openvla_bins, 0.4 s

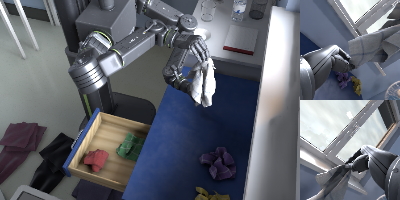R 191 -149 1005, 68 70 23, 53 -25 -81, 0, tips 12 35 105, 18 44 106, 2 42 107, -11 39 102, -24 40 92. L 189 2 1194, -1 71 -70, -100 1 2, 0, tips 13 -35 104, 20 -42 105, 2 -38 106, -10 -38 102, -23 -40 92. Base. Camera 1217, -3 -64 -77

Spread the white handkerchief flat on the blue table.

125 135 124 128 124 124 0 128 128 128 128 128 128 128 128 128 128 128 128 128 128 128 129 122 126 128 142 141 0 128 128 128 128 128 128 128 128 128 128 128 128 128 128 128 128 128 128
